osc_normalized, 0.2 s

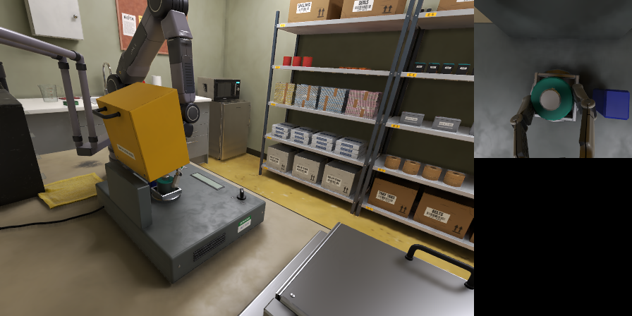R 216 -296 130, -21 -42 -88, -90 43 0, 47. Camera 383 -883 436, 4 93 -36, 100 -2 6

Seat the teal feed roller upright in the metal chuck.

[-0.001, 0.001, -0.025, 0.000, 0.000, 0.000, 0.35]
